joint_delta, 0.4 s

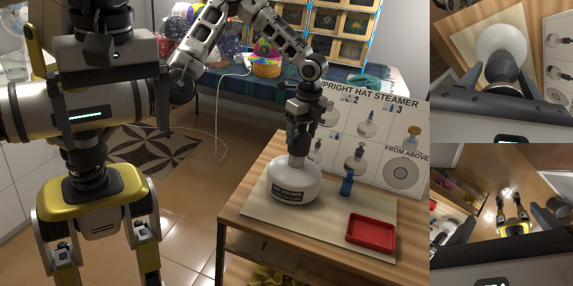R joints 143 -3 -110 53 144 -107 54, 403 23 494, 0 0 -100, 0 -100 0, 110. L joints 35 141 -72 113 124 -58 156, 136 568 204, 0 0 -100, -12 99 0, 73. Torso joints 480. Base. Camera 824 -39 735, -76 37 -54, 42 91 3

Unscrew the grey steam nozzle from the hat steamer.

L600475490499426428051500 B500500500
